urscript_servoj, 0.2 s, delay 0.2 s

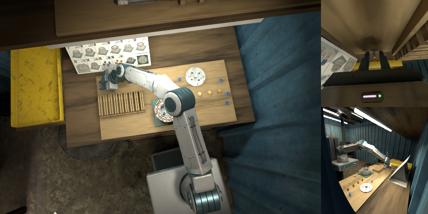R joints 1 71 38 69 13 33 94, 682 359 34, 7 70 -71, -100 10 0, 26. Torso joints 565. Base. Camera 284 122 1128, 18 -5 -98, -23 -97 0
servoj([0.0236, 1.2367, 0.6673, 1.2018, 0.2350, 0.5673, 1.6392])
rq_move(194)
set_torso([0.565])
set_base([0.000, 0.000, 0.0000])

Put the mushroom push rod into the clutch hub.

servoj([0.0243, 1.2354, 0.6674, 1.2047, 0.2356, 0.5659, 1.6390])
rq_move(254)
set_base([0.000, 0.000, -0.0005])
